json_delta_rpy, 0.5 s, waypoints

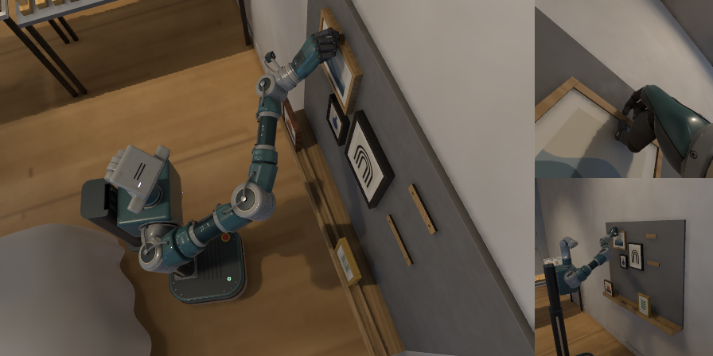R 651 265 1483, 98 18 -8, 7 7 99, 3, tips 18 33 107, 19 57 108, 7 45 62, -10 43 55, -22 42 51. Base. Camera 422 -443 2326, -1 38 -92, 99 -12 -7

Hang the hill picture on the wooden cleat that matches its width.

{"arm": {"position": {"x": 1.6, "y": -0.1, "z": -10.9}, "rotation": {"roll": 0.1, "pitch": 0.0, "yaw": -0.5}, "grip": 0.00, "thumb": {"thumb_x": 0.8, "thumb_y": 9.3, "thumb_z": -4.9}, "index": {"index_x": 1.5, "index_y": -10.0, "index_z": -5.3}, "middle": {"middle_x": 0.0, "middle_y": -0.1, "middle_z": 0.7}, "ring": {"ring_x": -0.1, "ring_y": 0.2, "ring_z": -0.1}, "little": {"little_x": 0.7, "little_y": -0.1, "little_z": 0.9}}, "base": {"forward": 0.0, "left": -0.6, "turn_left": 0.0}}
